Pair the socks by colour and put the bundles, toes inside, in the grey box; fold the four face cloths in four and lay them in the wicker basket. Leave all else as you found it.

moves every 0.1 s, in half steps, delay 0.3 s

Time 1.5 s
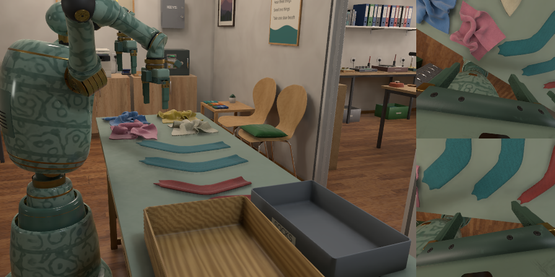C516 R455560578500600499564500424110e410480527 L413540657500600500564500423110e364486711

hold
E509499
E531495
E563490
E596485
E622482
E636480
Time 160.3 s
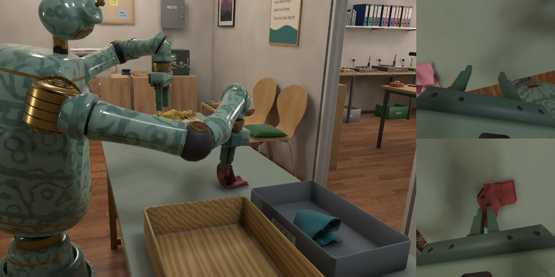C516 R516599526488599495591513539008e492556464 L459564584500600501479501402060e411518637

R528506515498496504500
R526510515498494502500
R515506510
hold
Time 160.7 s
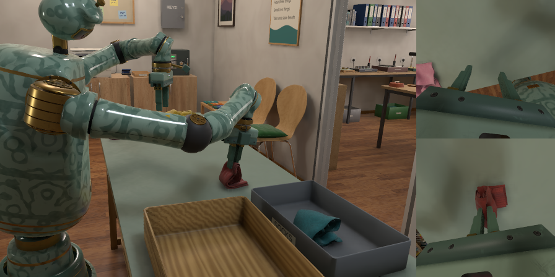C516 R522599529485599493589517542008e490554473 L459564584500600501479501402060e411518637

hold
hold
hold
hold
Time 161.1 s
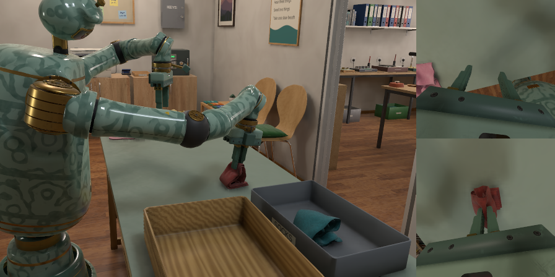C516 R524600531485599493588517544008e489554476 L459564584500600501479501402060e410518637

hold
R504506502500498502500
R509514505498498502500
R509518507498498502500
R511516509
R511516507500498502500
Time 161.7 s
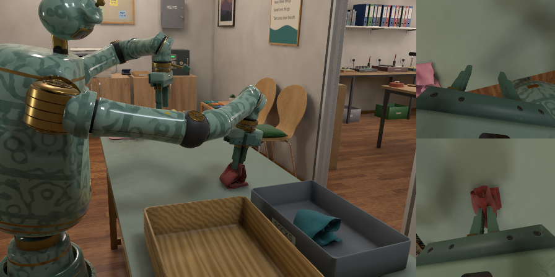C516 R524601531484598492588518544008e488554479 L459564584500600501479501402060e410518637

R511516507500496502500
R511516507
R509514507498498500500
R504510503
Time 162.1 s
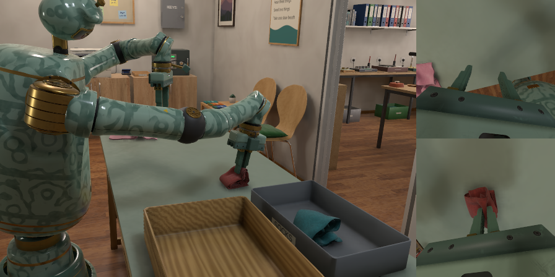C516 R527605532482598491587520546008e486552486 L459564584500600501479501402060e411518637

R502502500
hold
hold
hold
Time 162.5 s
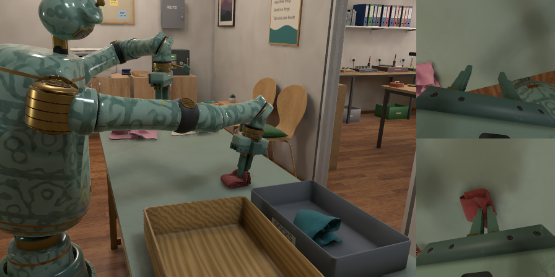C516 R528608534482598490586521546008e483549493 L459564584500600500479501402060e410518637

R500498500500498500510
R502498500500500500516
R500496502
R500494502500500500510
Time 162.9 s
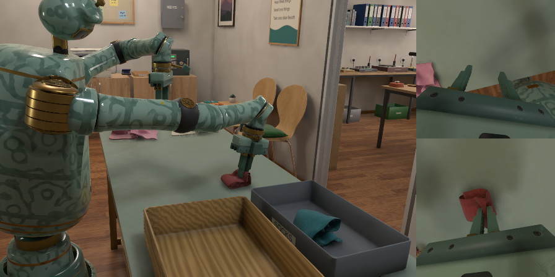C516 R529608533482598490586521547008e482549493 L459564584500600500479501402060e410518637

R500488500502498498500
R498480498502500496509
R498466496503500494500
R496452497505500491527
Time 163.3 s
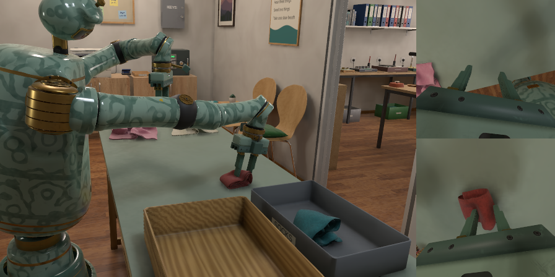C516 R529607534482598490586521547034e483548493 L459564584500600500479501402060e410518637

R491454495506500487500e520522445
R487468492508500485530
R482478488508500485500
R478484487508500487500
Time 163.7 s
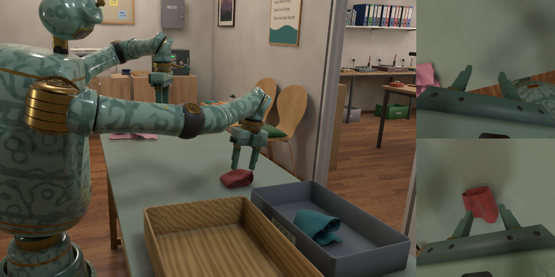C516 R529599534488599493587513547070e488553481 L459564584500600500479500402060e410518637

R485490492505500491500
R494496497
hold
hold
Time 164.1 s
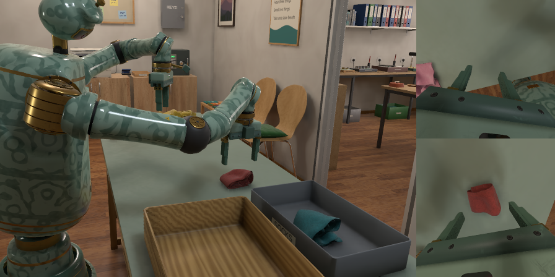C516 R525594531500600500588500548100e490557470 L459564584500600500479500402060e410518637

R496522500500502502500
R494542501500504500503
R494546501
R496542500500502500500
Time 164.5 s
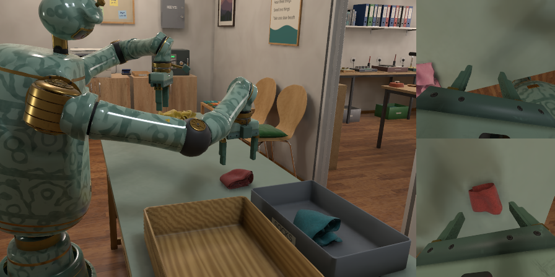C516 R525595531500600500588500548100e490558470 L459564584500600500479501402060e410518637

R496536500502504500500
R498530500
R498526500500502500500
R498522500500500500503
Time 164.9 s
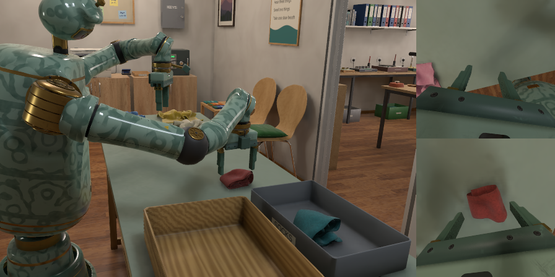C516 R524605532500600500589500546103e488564469 L459564584500600500479501402060e410518637

R498518500
R500516498
R500512500
R500510500
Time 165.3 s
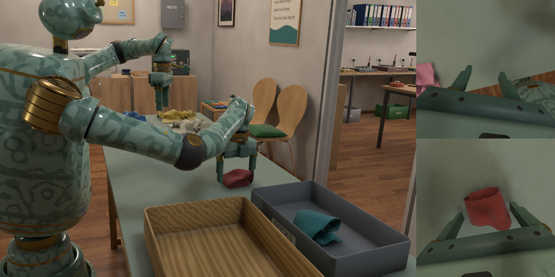C516 R523611532500600500589500545106e487567469 L459564584500600500479501402060e410518637

hold
hold
hold
R498498500500500500497
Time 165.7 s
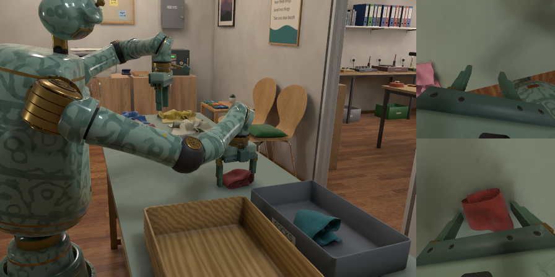C516 R524614532500600500589500545106e486568470 L459564584500600500479501402060e410518637

R498498500500500500496
hold
R500500500500500500497
hold
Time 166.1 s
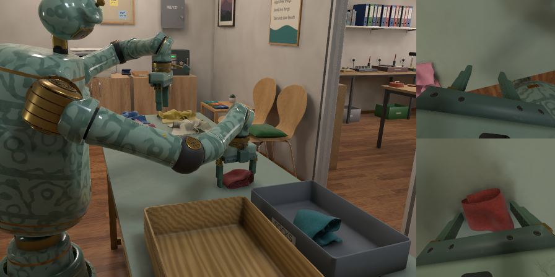C516 R523613532500600500589500545102e486568470 L459564584500600500479501402060e410518637

R498498498500500500497
R498498498
R500500500500500500497
R500500500
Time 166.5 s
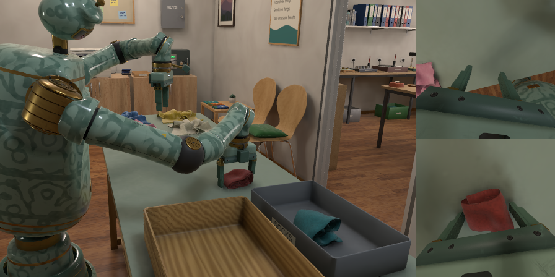C516 R523613532500600500589500545096e486568470 L459564584500600500479501402060e410518637

R500498500500500500497
hold
R498498500500500500497
hold
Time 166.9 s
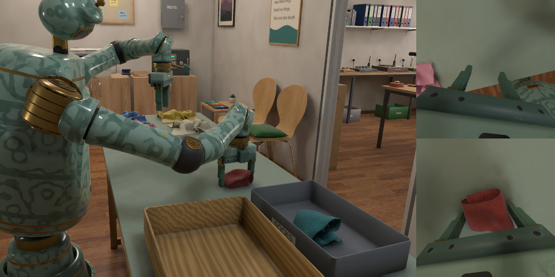C516 R524614532500600500589500545090e486568470 L459564584500600500479501402060e410518637

R498498498500500500497
hold
R500500500500500500497
R500500500
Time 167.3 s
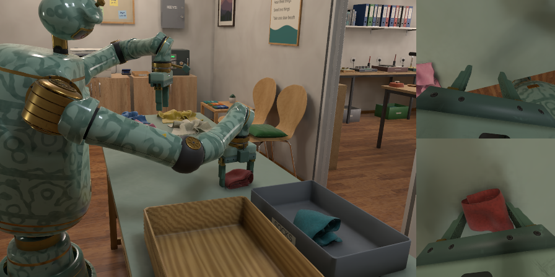C516 R523613532500600500589500545084e486568470 L459564584500600500479501402060e410518637

R500498500500500500497
hold
R498500500500500500497
hold
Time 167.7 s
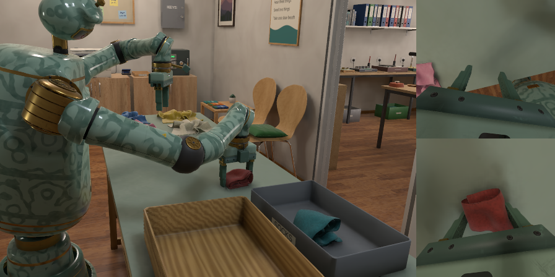C516 R524613532500600500589500545079e486568470 L459564584500600500479501402060e410518637

R500498498500500498497
R500498498
R498500500500500500497
R498500500
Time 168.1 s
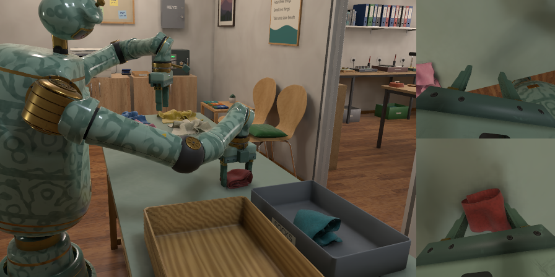C516 R524613532500600500589500545073e486568470 L459564584500600500479501402060e410518637

R500498500500500500497
hold
R498498500500500500497
hold
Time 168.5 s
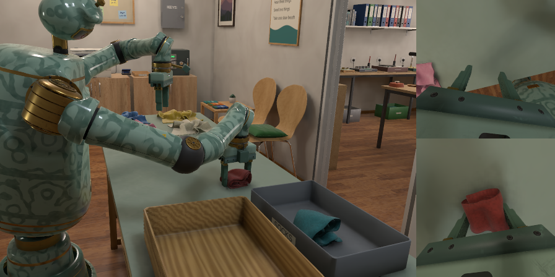C516 R524613532500600500589500545067e486568470 L459564584500600500479501402060e410518637

R500500498500500500497
R500500498
R500498500500500500497
R498498500
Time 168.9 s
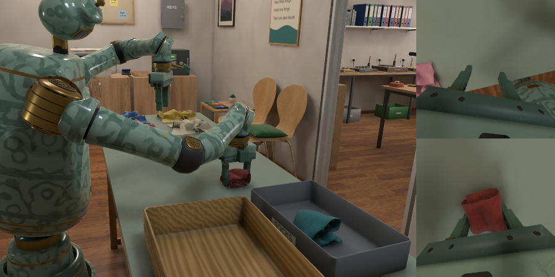C516 R523613532500600500589500545061e486568470 L459564584500600500479501402060e410518637

R498498500500500500497
hold
R500500500500500500497
hold
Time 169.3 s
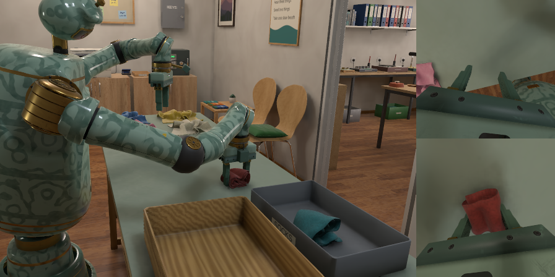C516 R523613532500600500589500545055e486568470 L459564584500600500479501402060e410518637

R498498498500500500497
R498498498
R500500500500500500497
R500500500
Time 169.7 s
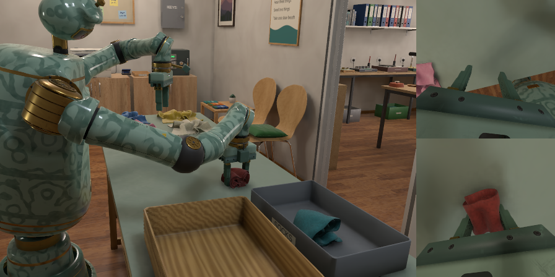C516 R523613532500600500589500545049e486568470 L459564584500600500479501402060e410518637

R500498500500500500497
hold
R498500500500500500497
hold
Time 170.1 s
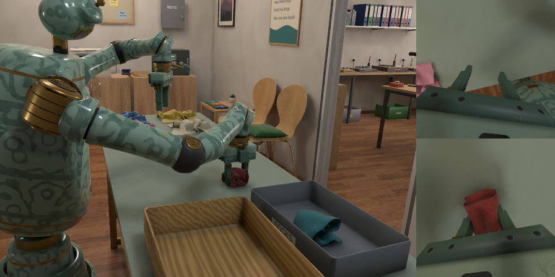C516 R524613532500600500589500545044e486568470 L459564584500600500479501402060e410518637

R498500498500500500497
R500498498
R500498500500500500497
hold
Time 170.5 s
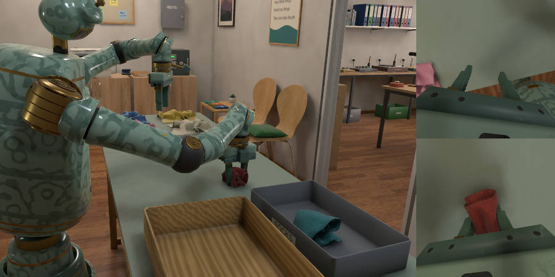C516 R523613532500600500589500545038e486568470 L459564584500600500479501402060e410518637

R498500500500500500497
hold
R500500498500500500497
hold
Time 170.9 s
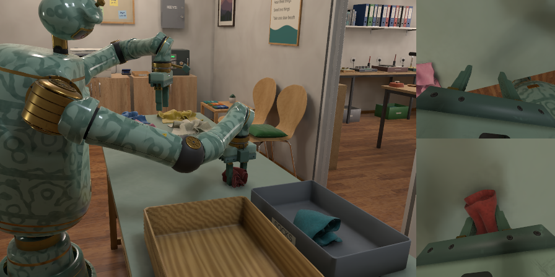C516 R523613532500600500589500545033e486568470 L459564584500600500479501402060e410518637

R500498498500500500497
hold
R500500500500500500497
hold
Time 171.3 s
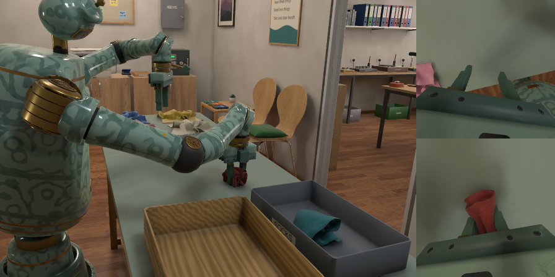C516 R523613532500600500589500545028e486568470 L459564584500600500479501402060e410518637

R498500500500500500497
hold
hold
hold
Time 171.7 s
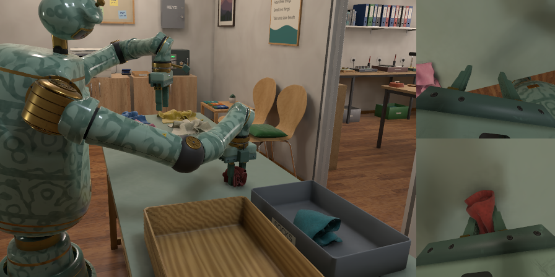C516 R524613532500600500589501545024e486568470 L459564584500600500479501402060e410518637

R501466494
R504434485500502500500
R506426479
R507434475500502500500
R511444473
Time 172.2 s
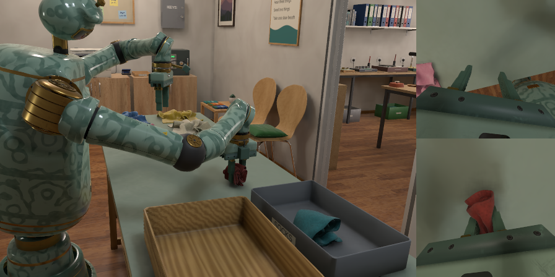C516 R524607530500600500590500544024e488564468 L459564584500600500479500402060e410518637

R514452466500502500500
R517456458500504500500
R522458451
R529462442500502500500
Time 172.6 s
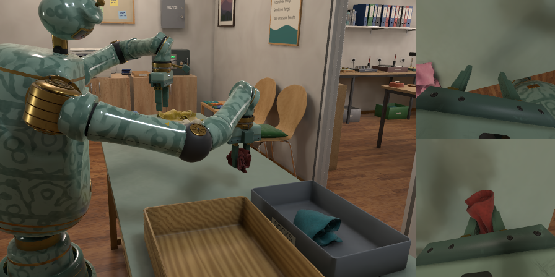C516 R527594524500600500590500543024e491557463 L459564584500600500479500402060e410518637

R533466440500504500500
R533472438e504488465
R534478435500504500500
R535488437
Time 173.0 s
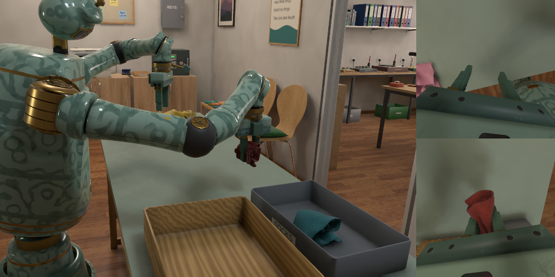C516 R533586512500600500591500540024e493552454 L459564584500600500479500402060e410518637

R535492441500504500500
R533502444
R535508443498504498500
R538514445498504498500
